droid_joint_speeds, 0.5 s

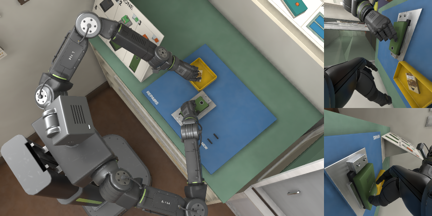R joints 48 54 -58 119 55 -44 -44, 528 -119 64, 70 0 -71, 0 100 0, 22, tips 13 15 105, 13 61 105, 6 37 62, -8 33 55, -18 33 50. L joints 120 20 -133 98 -133 10 -161, 610 -8 149, 71 0 -71, 0 100 0, 48, tips 13 2 104, 12 -81 105, 6 -36 63, -8 -34 56, -18 -33 50. Torso joints 634. Base. Camera 157 -394 1448, 18 25 -95, 78 -62 -2

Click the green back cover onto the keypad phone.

[-0.03, 0.00, -0.01, -0.01, -0.03, 0.03, -0.01, 0.83, 0.000, 0.007, -0.003, 0.001, -0.015, -0.003, 0.000, 0.000, 0.000, 0.000, 0.000, 0.000, 0.002, 0.000, 0.000, 0.00, 0.00, 0.00, 0.00, 0.00, 0.00, 0.00, 0.40, 0.000, 0.000, 0.000, 0.000, 0.000, 0.000, 0.000, 0.000, 0.000, 0.000, 0.000, 0.000, 0.000, 0.000, 0.000, 0.000, 0.000, 0.000, 0.000]
